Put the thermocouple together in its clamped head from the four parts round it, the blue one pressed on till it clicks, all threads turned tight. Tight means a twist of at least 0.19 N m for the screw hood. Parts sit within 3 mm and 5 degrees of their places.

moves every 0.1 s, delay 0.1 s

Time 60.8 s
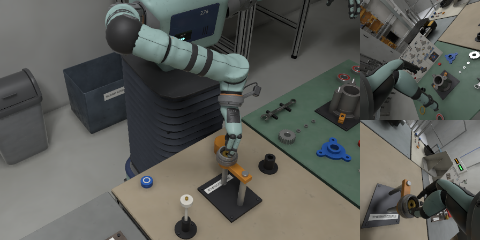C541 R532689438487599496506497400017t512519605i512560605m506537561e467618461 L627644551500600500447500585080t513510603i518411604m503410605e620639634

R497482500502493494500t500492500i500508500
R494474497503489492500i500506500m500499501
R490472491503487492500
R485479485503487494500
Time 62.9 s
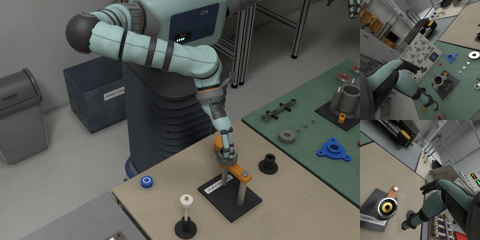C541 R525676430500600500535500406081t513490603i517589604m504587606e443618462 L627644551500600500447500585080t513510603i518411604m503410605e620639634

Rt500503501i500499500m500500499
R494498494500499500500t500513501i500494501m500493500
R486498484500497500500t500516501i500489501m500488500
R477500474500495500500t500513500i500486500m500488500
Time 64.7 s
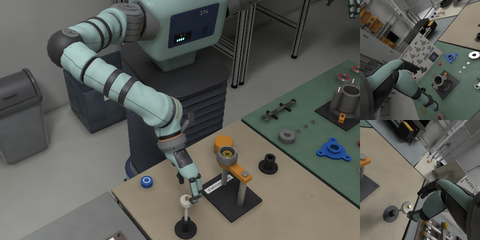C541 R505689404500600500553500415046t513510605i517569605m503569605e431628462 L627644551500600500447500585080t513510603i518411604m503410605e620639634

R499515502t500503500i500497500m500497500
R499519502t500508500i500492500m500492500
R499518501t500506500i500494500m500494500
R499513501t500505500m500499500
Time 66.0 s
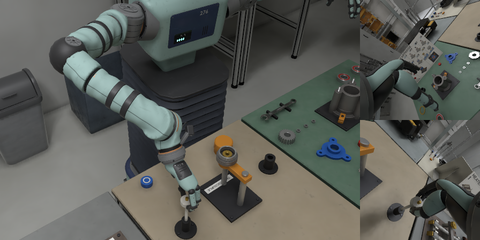C541 R505699405500600500553500415026t513521604i518559605m503559605e431632460 L627644551500600500447500585080t513510603i518411604m503410605e620639634

hold
hold
R499487501t501514496
R499474501
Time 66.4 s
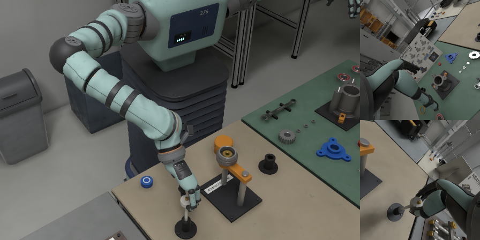C541 R505699405500600501553501415025t513520604i518558605m503558605e431632460 L627644551500600500447500585080t513510603i518411604m503410605e620639634

R500461502
R503453505
R509452512
R515455520
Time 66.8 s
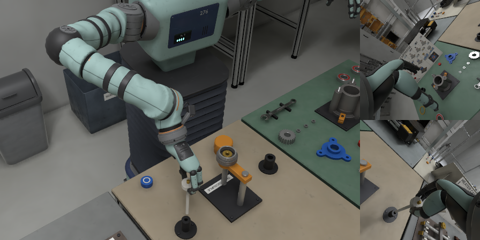C541 R506682406500600500552500415025t513520604i518558605m503558605e430627463 L627644551500600500447500585080t513510603i518411604m503410605e620639634

R519460526
R523465530
R526470533
R527473535
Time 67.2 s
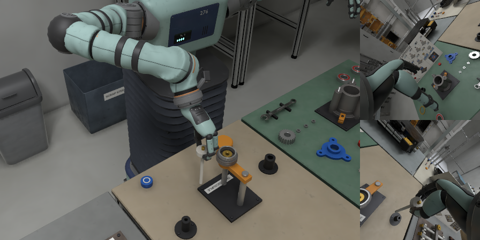C541 R515665418500600500552500415025t513520604i518558605m503558605e432619464 L627644551500600500447500585080t513510603i518411604m503410605e620639634

R528478537
R528483537e521484501
R524491532
R518499525
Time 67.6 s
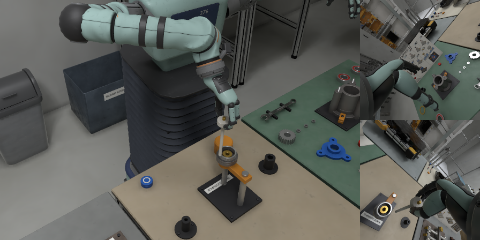C541 R528657433500600500552500415025t513520604i518558605m503558605e440613465 L627644551500600500447500585080t513510603i518411604m503410605e620639634

R510504515
R504505506
R500503502500499499500
hold
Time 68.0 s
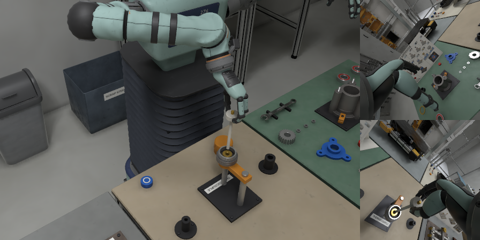C541 R532659439500600500553500415025t513520604i518558605m503558605e445611464 L627644551500600500447500585080t513510603i518411604m503410605e620639634

R498499501500500500500
hold
R499500500
R499505500499500500500
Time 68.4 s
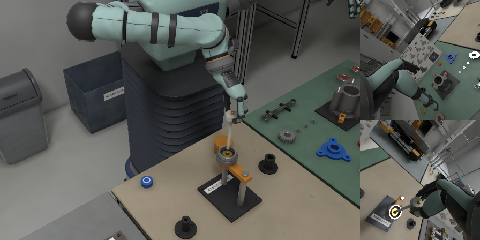C541 R532659439500600500553500415025t513520604i518558605m503558605e445611464 L627644551500600500447500585080t513510603i518411604m503410605e620639634

R499512501498500500500
R499518501
R499522501
R499533501
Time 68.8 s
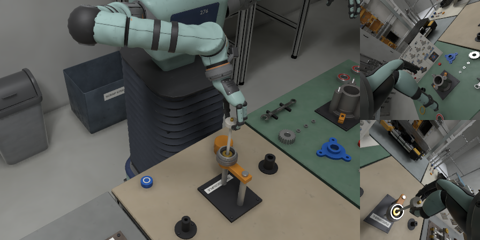C541 R532666439500600498553499415025t513520604i518558605m503558605e445613463 L627644551500600500447500585080t513510603i518411604m503410605e620639634

R499542500
R499542500
R499536501
R498524501
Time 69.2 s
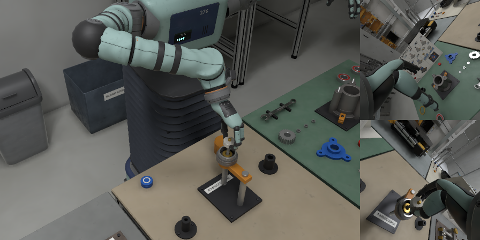C541 R533684439500600499553499415025t513520604i518558605m503558605e447621460 L627644551500600500447500585080t513510603i518411604m503410605e620639634

R498513501
R499505501
hold
hold
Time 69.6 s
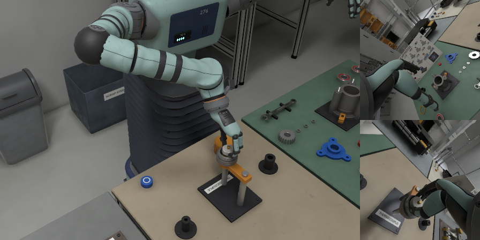C541 R532689439500600498553499415025t513521604i518558605m503558605e448624459 L627644551500600500447500585080t513510603i518411604m503410605e620639634

hold
R499499500
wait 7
Rt502510498i499493498m501496498
Rt500503500i500498500m500499500
Rt500499500i500501500m500501500
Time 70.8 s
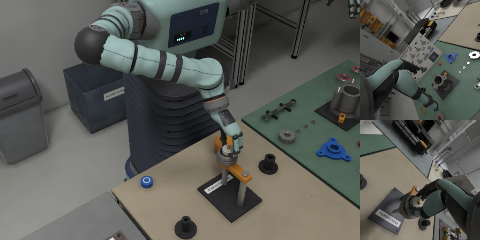C541 R533689439500600499553499415026t513520604i518558605m503559605e448624459 L627644551500600500447500585080t513510603i518411604m503410605e620639634

Rt500499500i500501500m500501500
Rt500498500i500502500m500502500
Rt500498500i500503500m500503500
Rt500497500i500503500m500503500
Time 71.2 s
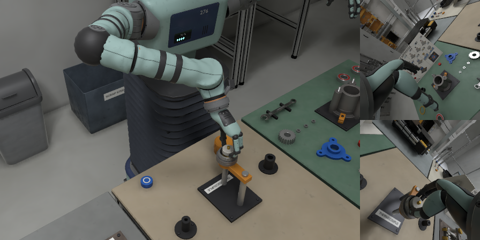C541 R533689439500600498553499415030t513518604i518560605m503560605e448624459 L627644551500600500447500585080t513510603i518411604m503410605e620639634

Rt500498500m500503500
Rt500499500m500503500
hold
hold
Ri500501500
Rm500499500
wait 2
R497489501t500496500i500503500m500503500
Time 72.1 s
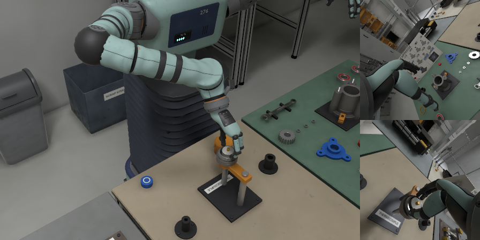C541 R533689439500600498553499415035t512516604i518563605m503564605e448624459 L627644551500600500447500585080t513510603i518411604m503410605e620639634

R494480501t500492500i500507500m500507500
R483481502
R472487503
R461498504i500502500
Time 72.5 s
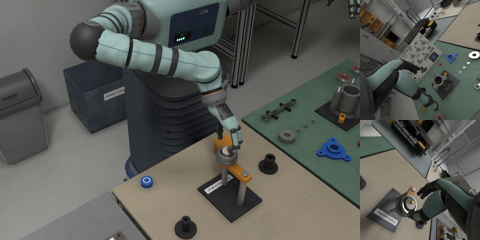C541 R529684439500600498553499415047t512510604i518569605m503569605e444621460 L627644551500600500447500585080t513510603i518411604m503410605e620639634

R454509504
R453517504
R454521504
R456524504
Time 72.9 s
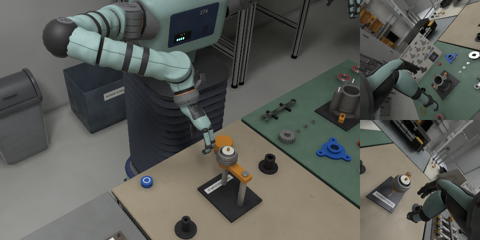C541 R511687441500600498553498415050t512508604i518570605m503570605e426623465 L627644551500600500447500585080t513510603i518411604m503410605e620639634

R457526504501500501500
R459528504
R460530504501500500500
R463533504
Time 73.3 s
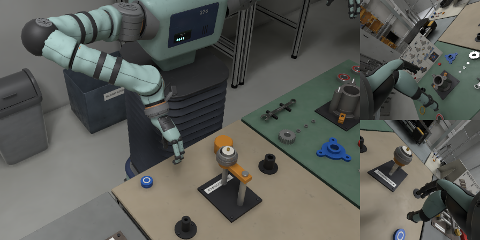C541 R492699442500600499553499415050t512508604i518571605m503570605e411627473 L627644551500600500447500585080t513510603i518411604m503410605e620639634

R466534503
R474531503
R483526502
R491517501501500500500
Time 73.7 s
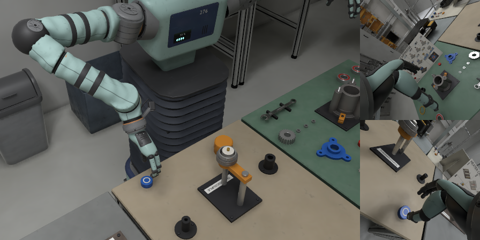C541 R478714444500600499553499415050t512508604i518571605m503570605e404630479 L627644551500600500447500585080t513510603i518411604m503410605e620639634

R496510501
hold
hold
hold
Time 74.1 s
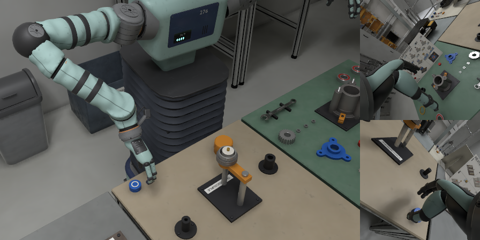C541 R476719444500600500553500415050t512508604i518571605m503570605e404632478 L627644551500600500447500585080t513510603i518411604m503410605e620639634

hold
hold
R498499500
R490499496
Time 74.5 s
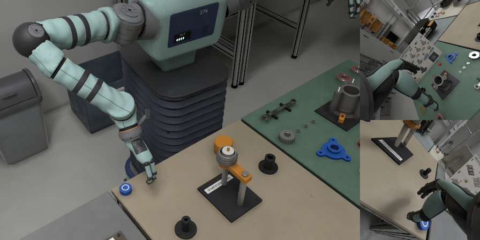C541 R476719444500600500553500415050t512508604i518571605m503570605e404632478 L627644551500600500447500585080t513510603i518411604m503410605e620639634

R480498491
R475498489
R475498489
R481498492
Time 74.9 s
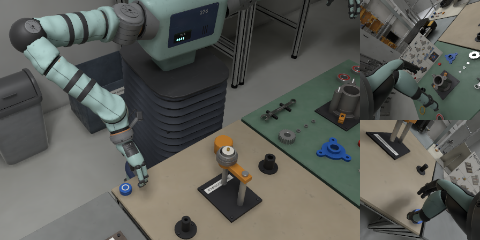C541 R469719440500600500553500415050t512508604i518571605m503570605e401631482 L627644551500600500447500585080t513510603i518411604m503410605e620639634

R489498495
R495499498
R499499500
hold
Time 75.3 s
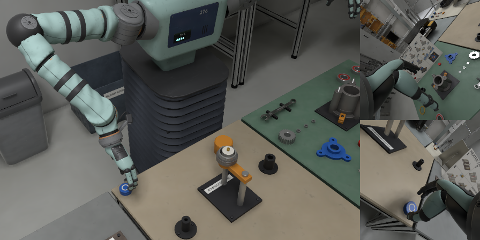C541 R463719438500600500553500415050t512508604i518571605m503570605e399630485 L627644551500600500447500585080t513510603i518411604m503410605e620639634

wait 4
R500499501
hold
hold
R497506501
R495513500t500504500i500497500m500497500
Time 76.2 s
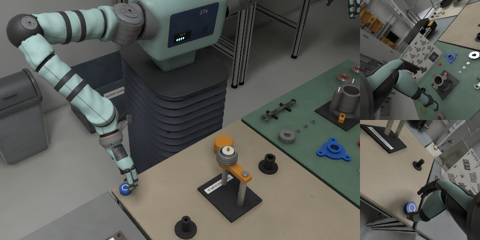C541 R463719438500600500553500415050t512508604i518571605m503570605e399630484 L627644551500600500447500585080t513510603i518411604m503410605e620639634

R496514499t500509500i500492500m500492500
R497513499t500512500i500488500m500488500
R498510500t500502500i500497500m500497500
R499506501t501510498i500494499m500497499
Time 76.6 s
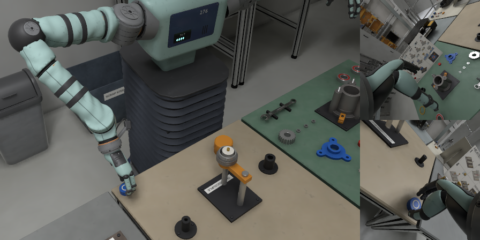C541 R462726437500600500553500415035t512515604i518563606m503563605e401632482 L627644551500600500447500585080t513510603i518411604m503410605e620639634

Rt501510498
Rt501511498i499493498m500496499
Rt501511498i499492498m501495499
Rt501512498m501494499
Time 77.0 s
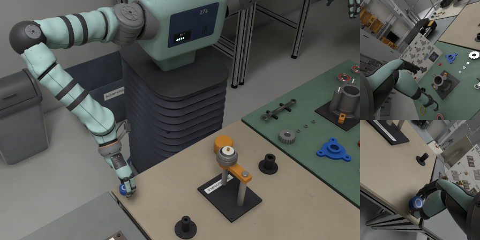C541 R462727437500600500553500415030t513519604i518561605m503562605e401633481 L627644551500600500447500585080t513510603i518411604m503410605e620639634

R499499501t501514497i500492498
Rt501515497i500491499m500494499
Rt501516496i500490498
hold
Rt501518495i499489497m500492498
hold
R501493500t501520495i499488497
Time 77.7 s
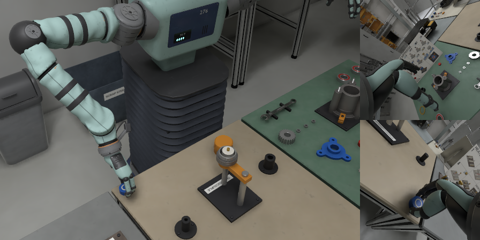C541 R462727437500600500553500415029t513519604i518560605m503561605e401633481 L627644551500600500447500585080t513510603i518411604m503410605e620639634

R503483500t501521494i499487497
R510472501t501522493i499486496m501491497
R520464502
R528461502t502524492i499485496m501490497
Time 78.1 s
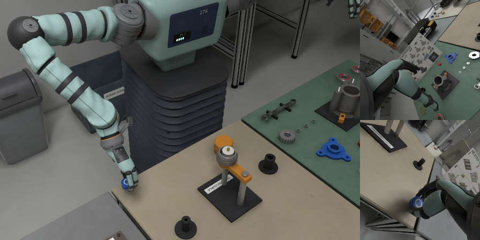C541 R465719437500600500553500415028t513520604i518559605m503561605e400631483 L627644551500600500447500585080t513510603i518411604m503410605e620639634

R533462501
R537465501t502526491i499484495
R539467502500500500500
R540469502t502527490i499482494m501489496
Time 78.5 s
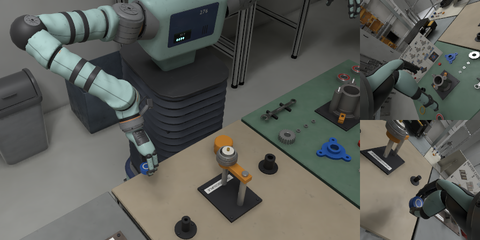C541 R480703438500600500553500415028t513520604i518559605m503561605e403629481 L627644551500600500447500585080t513510603i518411604m503410605e620639634

R541471502t502528489m501488496
R542472502
R542473502t503530488i499481494
R543475502
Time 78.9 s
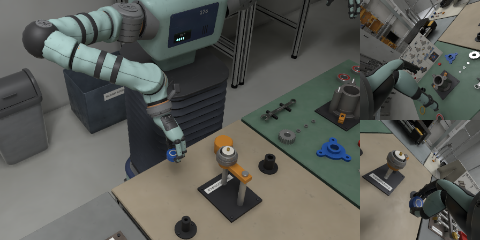C541 R499691438500600500553501415028t512520604i518559605m503561605e413628471 L627644551500600500447500585080t513510603i518411604m503410605e620639634

R545477502t503532487i499480493m501487495
R546480502
R546483502t503533486i499478493m501486495
R541489503t504534485i500478492
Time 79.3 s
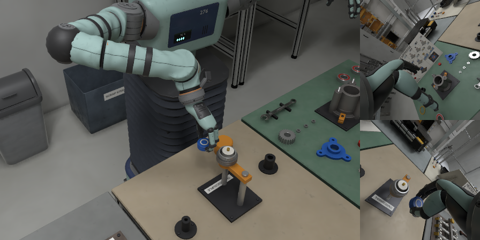C541 R519682439499600501553501415027t512520604i517559605m503561605e430625463 L627644551500600500447500585080t513510603i518411604m503410605e620639634

R532497502499500500500t504535484i500477492
R521504501
R510506501
R502505501t504535484i497479492m500484494
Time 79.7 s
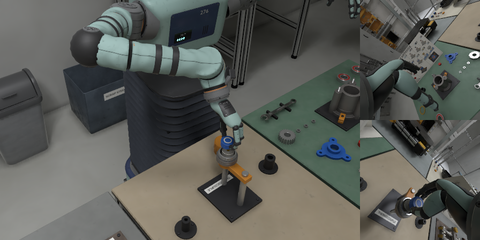C541 R532682440499600500553501415026t512521604i520558605m504561605e445625459 L628644551500600500447500585080t513510603i518411604m503410605e620639634

hold
hold
hold
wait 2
R498499500t506535484
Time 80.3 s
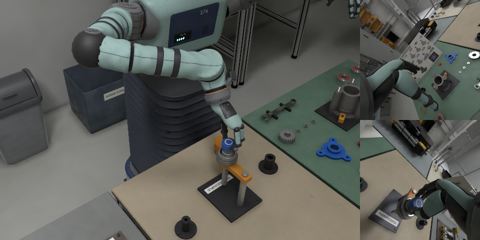C541 R533683440499600500553500415026t511521604i519558605m502561605e446626458 L627644551500600500447500585080t513510603i518411604m503410605e620639634

R497498500
R498498500
hold
hold
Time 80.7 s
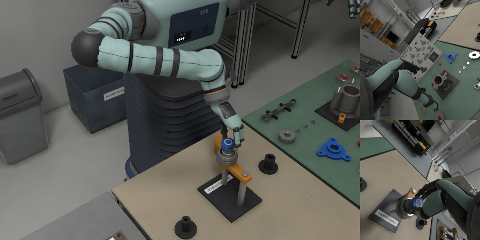C541 R532683439499600500553500415026t513520604i519558605m502561605e446626458 L627644551500600500447500585080t513510603i518411604m503410605e620639634

R500502501
R500505502499500499500e504501498
R500506501e503501499
R499506501
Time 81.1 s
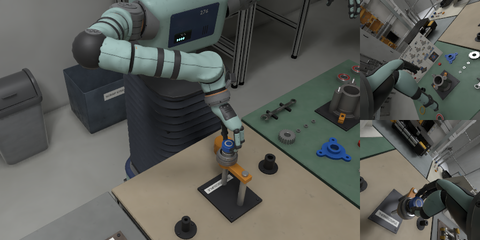C541 R533685440500600499553499415026t513520604i519558605m502561605e446626458 L627644551500600500447500585080t513510603i518411604m503410605e620639634

R498507501
R499506500
R499507500
R498509500
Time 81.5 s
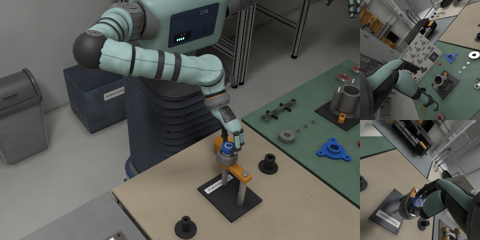C541 R533687440500600499553499415026t513521604i519558605m502561605e447627458 L627644552500600500447500585080t513510603i518411604m503410605e620639634

R498509500
hold
hold
hold
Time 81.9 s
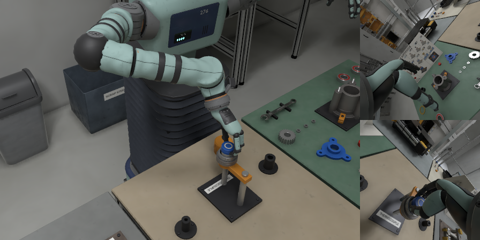C541 R533688440500600498553499415024t515522604i519556604m502561604e447628458 L627644551500600500447500585080t513510603i518411604m503410605e620639634

R498506500
R498507500t501534484
hold
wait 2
R497501499t500518494i499491497m502491497
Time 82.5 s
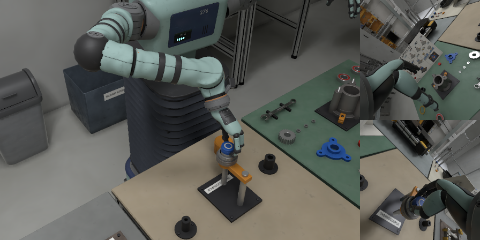C541 R533689440500600498553498415023t515522604i519555604m502561605e447628458 L627644552500600500447500585080t513510603i518411604m503410605e620639634

R497496499t501500500i500500501m500499500
R498494500t500499500i500501500m500501500
R498494501t500499500i500501500m500501500
R498495501t500499500i500502500m500502500
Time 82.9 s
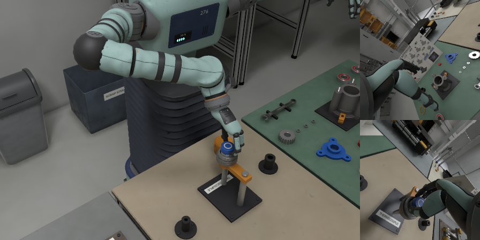C541 R533688440500600499553499415028t515519604i519557605m502563605e447628458 L627644551500600500447500585080t513510603i518411604m503410605e620639634

Rt500499500i500502500m500502500
Rt499493500i499508500m500506500
Rt498494500m501505500
Rm501503500
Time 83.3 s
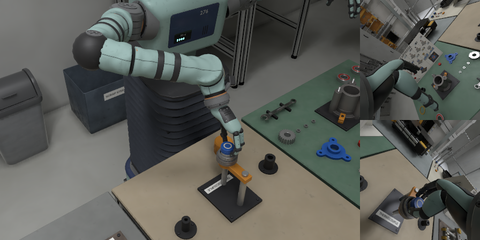C541 R533687440500600499553499415036t515516604i519562605m502567605e447627458 L627644551500600500447500585080t513510603i518411604m503410605e620639634

Rt498496500i499504500m501503500
Rt499496500i499504500m501502500
Rm501500500
hold
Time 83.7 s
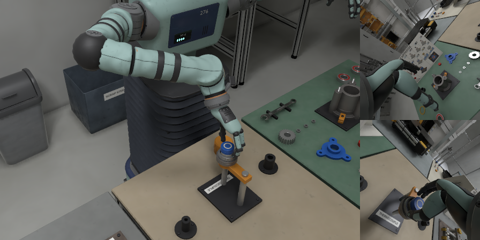C541 R533687440500600499553499415046t513511604i518568605m503570605e447627458 L627644551500600500447500585080t513510603i518411604m503410605e620639634

R498498500
R497498499
R496497499
R495497499501500500500
R496497499
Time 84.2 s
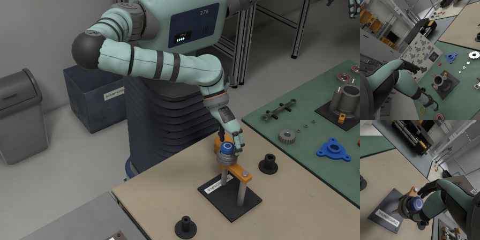C541 R532687439500600499553499415047t513510604i518569605m504569605e446627458 L627644551500600500447500585080t513510603i518411604m503410605e620639634

hold
hold
R500501501t500503500i500498500m500499500
R500502502t500506500i500495500m500495500
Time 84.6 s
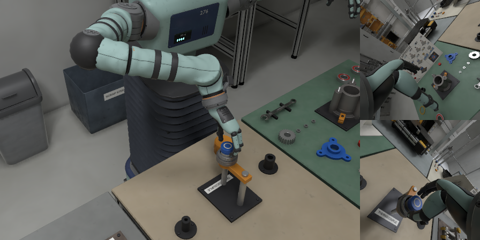C541 R531686439500600500553500415047t513510604i518569605m504569605e445627458 L627644551500600500447500585080t513510603i518411604m503410605e620639634

R500501502
Rt500504500i500496500m500495500
Rt500504500i500496500m500495500
Rm500495500
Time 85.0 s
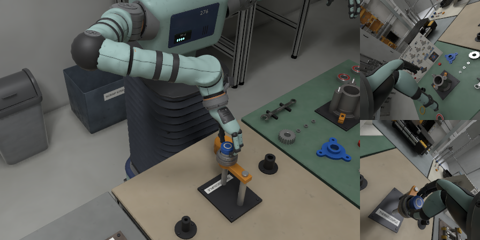C541 R532687439500600500553500415037t513515604i518564605m504564605e446627458 L627644551500600500447500585080t513510603i518411604m503410605e620639634

Rt500503500i500496500m500495500
Rt499500500i500501500m499500500
Rt501515497i500492499m500496499
Rt502529491i500483496m500491497
